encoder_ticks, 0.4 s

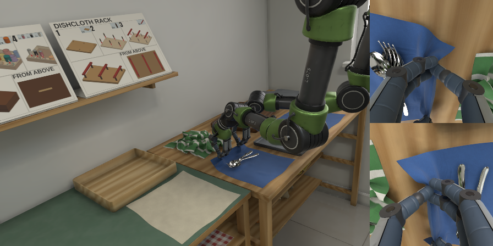R joints -21 5 87 -22 -48 -151, 573 -73 48, 14 -1 -99, -99 1 -14, 0, tips 0 -5 145, 12 5 147, -12 1 146. L joints -22 6 86 -21 -48 -151, 573 65 48, 14 0 -99, 99 -1 14, 0, tips 0 6 145, 12 1 146, -12 -5 147. Torso joints 714. Base. Camera -179 923 635, 70 -62 -35, -69 -71 -12
1809,2110,3033,1800,1503,335,0,0,-5,145,12,5,147,-12,1,146,1802,2116,3025,1808,1504,329,0,0,6,145,12,1,146,-12,-5,147,714,0,0,2048

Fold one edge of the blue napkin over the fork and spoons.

1789,2068,3073,1737,1543,389,0,0,10,137,12,-9,141,-12,-10,140,1784,2070,3069,1739,1550,393,0,0,-10,137,12,10,141,-12,9,140,714,0,0,2048
